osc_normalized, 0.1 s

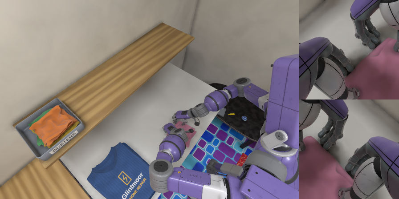R 457 -69 802, -5 7 -100, 95 32 -3, 35, tips 15 21 124, 21 72 125, 4 72 125, -12 72 122. L 458 26 800, -7 -7 -100, -94 33 4, 34, tips 15 -22 124, 21 -72 125, 4 -72 125, -12 -72 122. Base. Camera 304 435 1826, 36 -42 -83, -76 -65 0

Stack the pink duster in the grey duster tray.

[-0.006, -0.001, -0.009, 0.000, 0.000, 0.000, 0.27, 0.000, 0.000, 0.000, 0.000, 0.000, 0.000, 0.000, 0.000, 0.000, 0.000, 0.000, 0.000, 0.000, 0.000, -0.015, 0.000, 0.000, 0.000, 0.29, 0.000, 0.000, 0.000, 0.000, 0.000, 0.000, 0.000, 0.000, 0.000, 0.000, 0.000, 0.000, 0.000, 0.000, 0.000]
